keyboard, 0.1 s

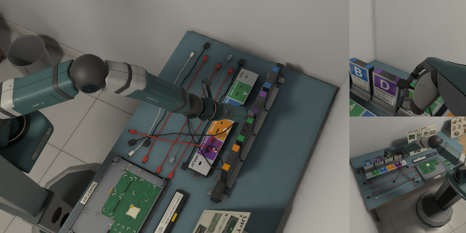R 143 1257 637, 32 85 43, 90 -13 -43, 9, tips 17 30 107, 18 63 108, 6 46 62. Base. Camera 1431, -7 89 45, 100 7 0

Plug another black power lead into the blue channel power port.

> a9 f1 s1 k3 q2 x9
